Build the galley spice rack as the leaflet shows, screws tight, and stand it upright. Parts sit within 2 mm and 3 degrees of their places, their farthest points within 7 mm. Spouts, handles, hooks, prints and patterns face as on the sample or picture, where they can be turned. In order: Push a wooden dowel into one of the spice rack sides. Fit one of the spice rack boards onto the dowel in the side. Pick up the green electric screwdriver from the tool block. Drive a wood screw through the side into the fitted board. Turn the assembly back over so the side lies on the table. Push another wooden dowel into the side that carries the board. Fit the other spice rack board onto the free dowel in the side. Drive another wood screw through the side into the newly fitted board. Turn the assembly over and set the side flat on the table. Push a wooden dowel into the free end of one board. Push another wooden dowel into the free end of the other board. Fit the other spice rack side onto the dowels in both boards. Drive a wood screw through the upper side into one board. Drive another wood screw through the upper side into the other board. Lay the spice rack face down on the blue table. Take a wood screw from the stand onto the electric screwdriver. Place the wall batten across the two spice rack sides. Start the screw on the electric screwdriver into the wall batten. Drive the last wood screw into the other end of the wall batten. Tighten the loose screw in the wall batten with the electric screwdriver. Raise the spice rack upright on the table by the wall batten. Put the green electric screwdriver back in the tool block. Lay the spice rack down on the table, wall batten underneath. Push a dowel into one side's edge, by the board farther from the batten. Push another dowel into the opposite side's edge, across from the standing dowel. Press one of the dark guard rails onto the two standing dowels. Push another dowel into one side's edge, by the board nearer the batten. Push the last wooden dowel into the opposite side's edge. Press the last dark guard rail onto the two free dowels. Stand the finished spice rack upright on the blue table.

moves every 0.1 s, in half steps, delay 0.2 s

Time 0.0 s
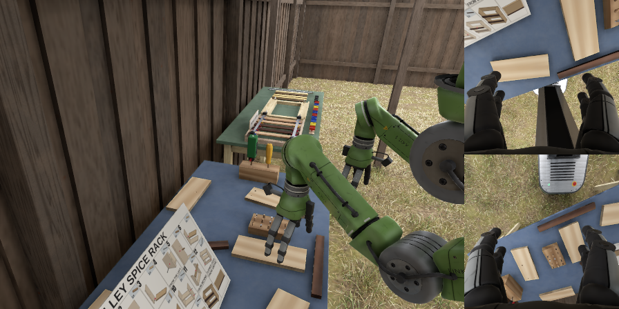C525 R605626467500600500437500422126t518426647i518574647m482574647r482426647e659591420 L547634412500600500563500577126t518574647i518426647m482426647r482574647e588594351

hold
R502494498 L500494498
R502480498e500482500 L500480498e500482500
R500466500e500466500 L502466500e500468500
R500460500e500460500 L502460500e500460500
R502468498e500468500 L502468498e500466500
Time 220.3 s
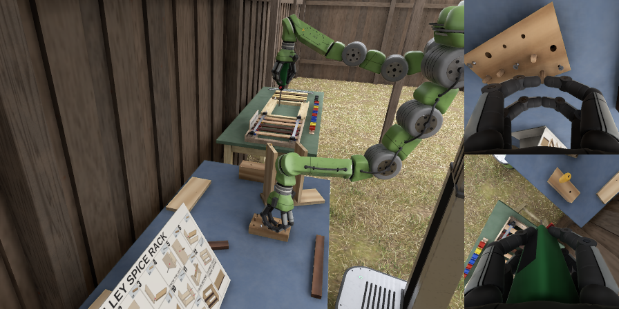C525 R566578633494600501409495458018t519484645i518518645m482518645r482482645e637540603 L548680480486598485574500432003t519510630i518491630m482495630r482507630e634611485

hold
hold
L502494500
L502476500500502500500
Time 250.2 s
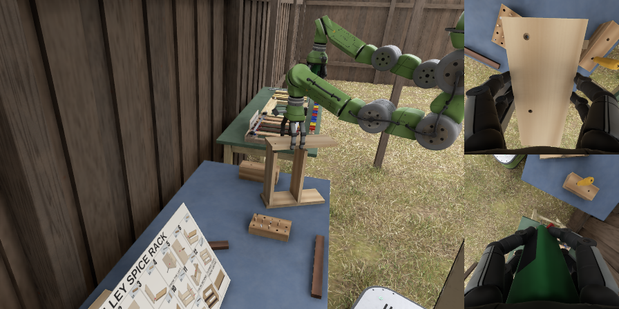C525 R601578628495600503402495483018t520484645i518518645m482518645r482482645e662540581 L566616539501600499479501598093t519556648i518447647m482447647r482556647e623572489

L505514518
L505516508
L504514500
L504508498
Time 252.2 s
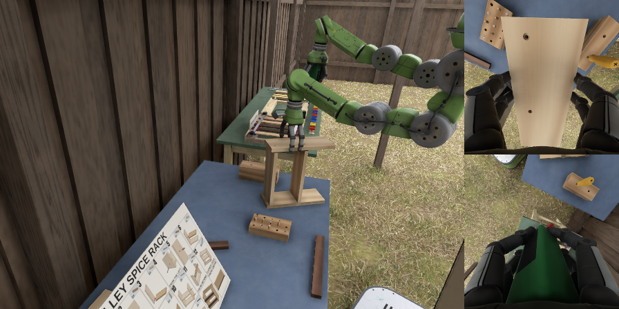C525 R602578628495600503402495483018t520484645i518518645m482518645r482482645e662540581 L567622545500600500480500598093t519556647i518447647m482447647r482556647e621575493

L502508498t500481500i500533497m500533497r500463497
Lt500493501i500511501m500511501r500487501
L504504498t500501500i500499500m500499500r500501500
L504502498t500501500i500499500m500499500r500501500
Lt500502500i500499500m500499500r500502500
L502498498t500502500i500499500m500499500r500502500
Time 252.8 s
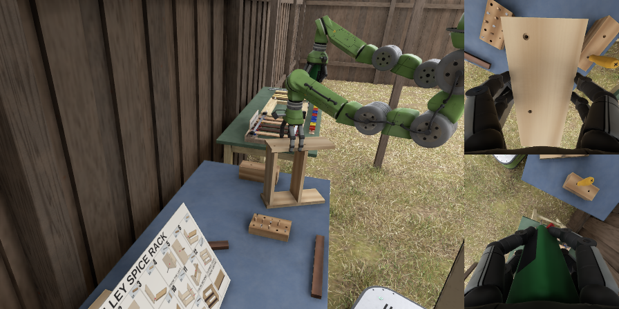C525 R601578628495600502402495483018t520484645i518518645m482518645r482482645e662540581 L567622545500600500479500598096t519557647i518445647m482445647r482557647e621576493

L504490496t500505500i500495500m500494500r500506500
L504480496i500493500m500493500
L504476498i500494500r500503500
L504474498t500500499i500497500m500498500
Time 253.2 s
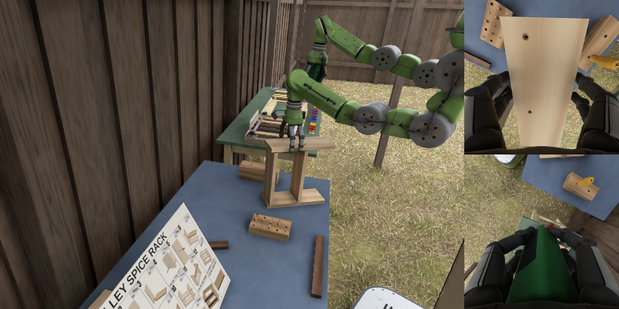C525 R601578628495600502402495483018t520484645i518518645m482518645r482482645e662540581 L567623545501600499479501598100t519560647i518443647m482443647r482559647e622575493

L502476498r500499500
L502480498
hold
hold
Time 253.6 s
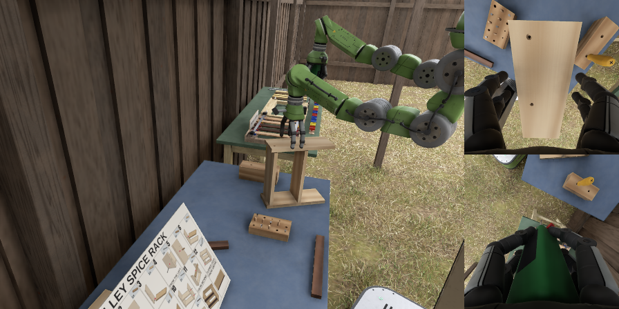C525 R601578628495600502402495483018t520484645i518518645m482518645r482482645e662540581 L567617545501600499479501598109t519562647i518437647m482437647r482563647e621573493

L502498498
hold
Lt500497500i500502500m500502500r500498500
L504496498t500492500i500508500m500508500r500492500
L506496500t500488500i500511500m500512500r500488500
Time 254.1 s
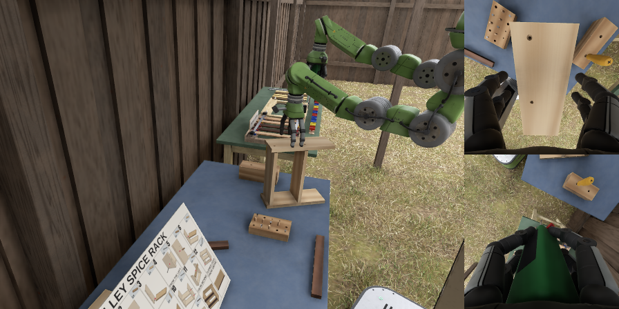C525 R601578628495600502402495483018t520484645i518518645m482518645r482482645e662540581 L567616545501600499479501598109t519562646i518437647m482437647r482563647e621572493

L510496501i500511500m500512500r500488500
L514498501t500494500i500511500m500512500r500489500
L516500503t500496500i500512496m500512495r500488495
L516500503t500496500i500512493m500512491r500488491
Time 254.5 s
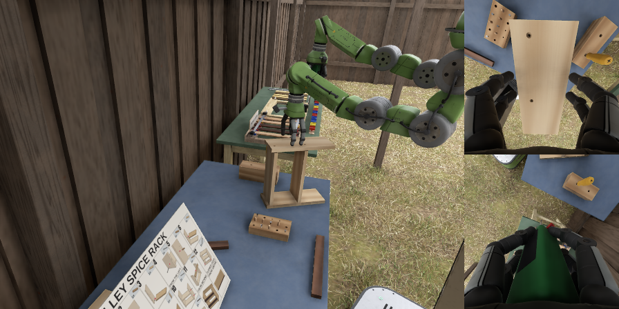C525 R601578628495600502402495483018t520484645i518518645m482518645r482482645e662540581 L568616545501600499479501598086t519551646i518448647m482449647r482551647e621571493

L516500503t500494499i500512487m500512485r500488486
L516502503t500492495i500512487m500511488r500489488
L518504505t500491492i500510491m500509492r500491492
L520502504t500491489i500503496m500504498r500496497
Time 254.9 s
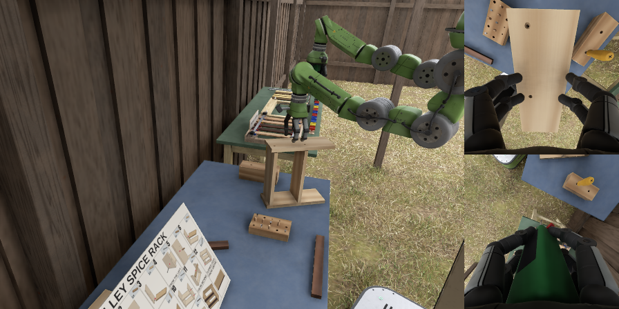C525 R601578628495600502402495483018t520484645i518518645m482518645r482482645e662540581 L570616546501600499479501598068t519546646i518462640m482464638r482537638e623572493

L520502504t500489488i500502498m500503499r500497499
L518502505502500502500t500490492i500502500
L516504503t500491500i500512496m500511496r500489496
L516504503t500506505i500502500m500501500r500499500
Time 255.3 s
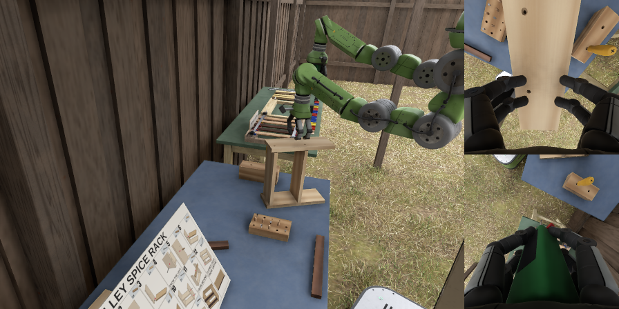C525 R601578628495600502402495483018t520484645i518518645m482518645r482482645e662540581 L574617548501600499479501598045t519532633i518471631m482472631r482529631e625573493

L514504503t500502499
L514506503t500498496i500497501m500497501r500503501
L512506501t500485491i500512495m500512495r500487495
L510506499t500501499i500502499m500502499r500498499
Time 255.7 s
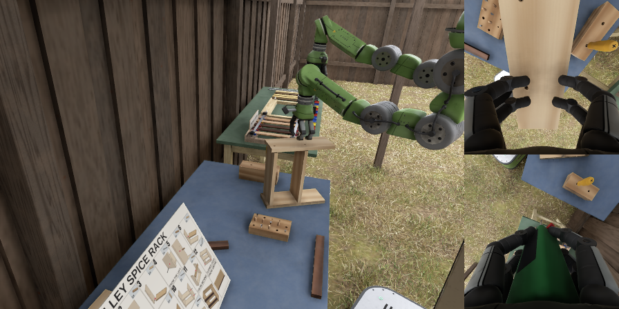C525 R601578628495600502402495483018t520484645i518518645m482518645r482482645e662540581 L577618549500600500480500598041t519532635i518475630m482475630r482525630e627575493

L508504499t500502500i500497501m500497501r500503501
L506504500t500505502
L504506500m500494502
L504504498
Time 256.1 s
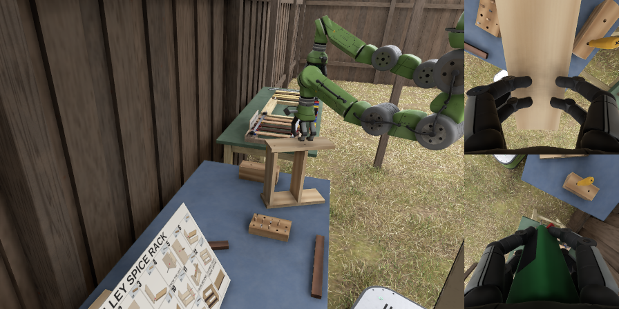C525 R601578628495600502402495483018t520484645i518518645m482518645r482482645e662540581 L579620550500600500479500598035t519527630i518477629m482477629r482523629e628576492

hold
L502498498
Li500499500
hold
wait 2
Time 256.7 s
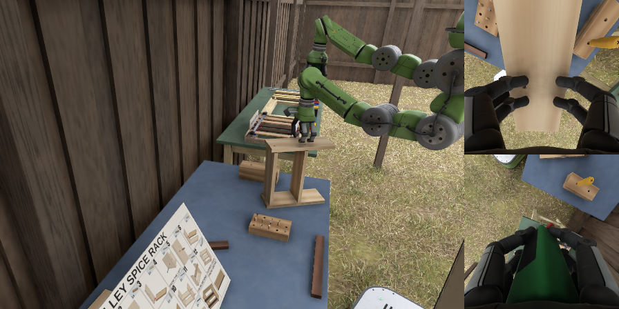C525 R601578628495600502402495483018t520484645i518518645m482518645r482482645e662540581 L579621550500600500479500598038t519527630i518473630m482473631r482527630e628577492

L502500496
hold
Ri501458472m501459476r501541474
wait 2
L502506498t500499500i500502500m500502500r500498500
L502518498t500495499i500507498m500507498r500493498
L504526498t500498500i500502500m500502500r500498500
